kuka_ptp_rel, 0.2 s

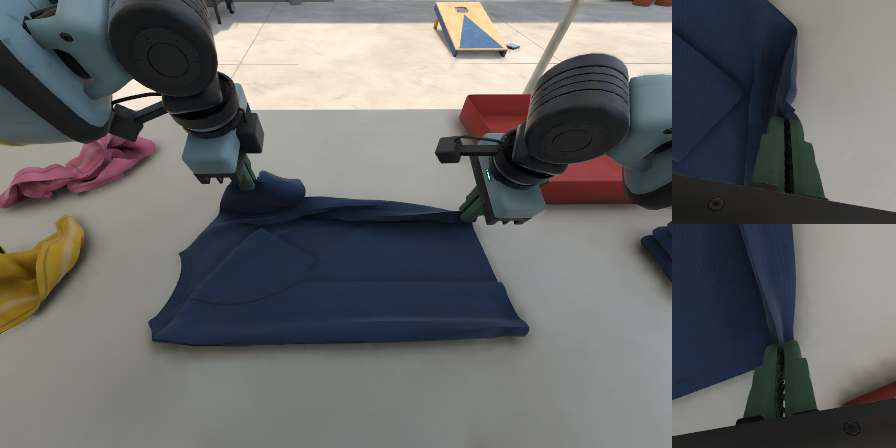R joints 135 50 -94 117 81 -84 -23, 534 -217 43, 29 0 -96, 96 1 29, 4. L joints 141 35 -91 108 88 -88 -17, 547 135 99, 27 0 -96, 96 1 27, 3. Torso joints 248. Base. Head 0 50. Camera 238 0 364, 64 0 -77, 0 -100 0

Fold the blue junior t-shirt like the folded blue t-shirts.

R: PTP_REL {A1 -0.01, A2 1.14, A3 -0.04, A4 3.14, A5 -2.84, A6 0.54, A7 2.29}
R: GRIP(3.3)
L: PTP_REL {A1 0.78, A2 1.41, A3 0.67, A4 5.59, A5 -1.07, A6 -0.48, A7 4.18}
L: GRIP(1.7)
